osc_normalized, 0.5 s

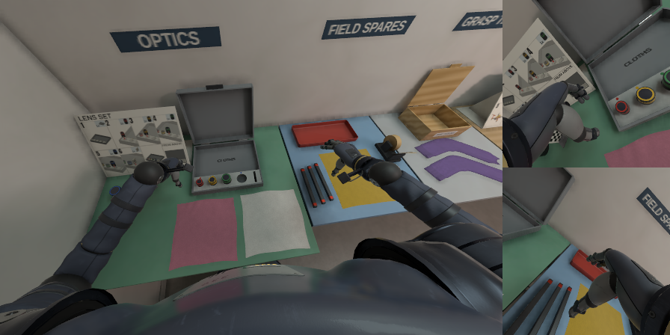R 458 -380 963, 34 4 -94, 93 10 34, 96, tips 15 -12 123, 21 106 124, 4 106 125, -13 107 122, -28 104 102. L 509 225 908, 0 1 -100, -100 -4 0, 62, tips 15 -8 125, 24 -85 125, 7 -85 126, -10 -41 65, -21 -39 60. Base. Head -9 57. Camera 119 -11 1509, 54 -9 -84, -16 -99 0

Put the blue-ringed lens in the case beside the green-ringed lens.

[0.000, 0.000, 0.000, 0.000, 0.000, 0.000, -1.00, 0.000, 0.000, 0.000, 0.000, 0.000, 0.000, 0.000, 0.000, 0.000, 0.000, 0.000, 0.000, 0.000, 0.000, 0.000, 0.017, 0.741, -0.001, -0.010, 0.001, 0.309, -0.30, 0.000, 0.000, 0.000, 0.000, 0.000, 0.000, 0.000, 0.000, 0.000, 0.000, 0.007, 0.001, 0.000, 0.000, 0.000, 0.000, 0.000, 0.000, 0.000, 0.000]
